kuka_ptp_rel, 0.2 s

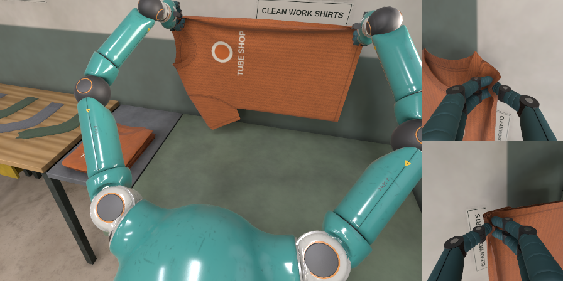R joints 154 68 -83 57 -102 60 26, 751 -311 542, 95 -1 -33, -33 0 -95, 0, tips 0 -9 145, 12 6 146, -12 5 146. L joints 156 69 -87 59 -101 59 27, 749 310 543, 95 1 -32, 32 0 95, 0, tips 0 7 145, 12 -8 146, -12 -7 145. Torso joints 346. Base. Camera -258 -102 787, 77 22 -60, 28 -96 0

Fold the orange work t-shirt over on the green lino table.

R: PTP_REL {A1 1.00, A2 2.17, A3 -3.03, A4 4.05, A5 1.26, A6 -0.08, A7 2.34}
L: PTP_REL {A1 -0.23, A2 1.90, A3 -0.38, A4 4.00, A5 -0.57, A6 0.87, A7 2.27}
